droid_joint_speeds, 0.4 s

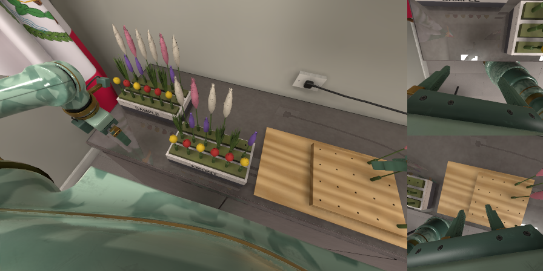R joints 67 90 -70 129 100 -75 37, 384 -364 264, 32 15 -94, 42 -91 0, 46. L joints -36 76 25 139 100 -101 59, 276 373 203, 7 -2 -100, -24 -97 0, 110. Torso joints 382. Base. Camera 114 21 637, 48 16 -86, 31 -95 0

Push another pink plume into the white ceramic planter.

[-0.16, 0.24, -0.07, -0.47, -0.05, 0.38, -0.18, 0.58, 0.00, 0.00, 0.00, 0.00, 0.00, 0.00, 0.00, 0.00, 0.000, 0.000, 0.000, 0.000]
